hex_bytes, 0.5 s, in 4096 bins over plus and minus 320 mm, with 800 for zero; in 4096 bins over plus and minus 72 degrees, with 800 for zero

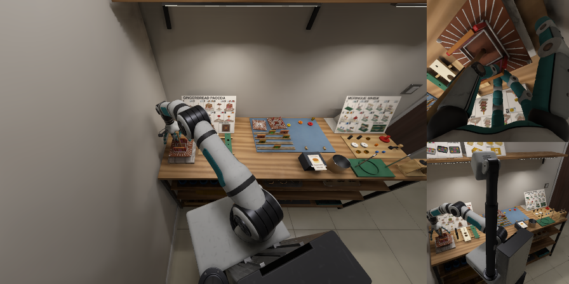R -249 775 644, 15 99 -8, -1 8 100, 4, tips 0 -9 146, 89 -29 145, 6 8 146, -6 8 147, -89 -29 145. Base. Camera 1761, 0 79 62, 100 0 0

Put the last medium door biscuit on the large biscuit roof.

7F58037FF800800800FFF800800800800800800806804804800800800800800800800800800
